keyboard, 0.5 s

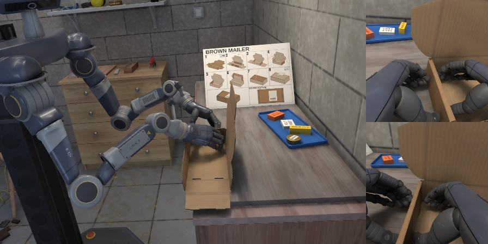R 50 528 980, 28 79 54, 95 -18 -24, 60, tips 15 11 125, 21 86 125, 4 85 125, -12 86 121, -28 88 109. L 40 512 1021, 0 72 -70, -100 0 0, 62, tips 12 -8 124, 21 -85 125, 4 -86 126, -12 -86 122, -28 -88 109. Base. Camera 1390, -4 41 91, 100 9 0

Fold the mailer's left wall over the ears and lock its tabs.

R> a1 f6 s8 z5 thumb 0 -1 -1 L> r34 w7 i13 e2 z2 thumb 2 0 0 index -1 0 1
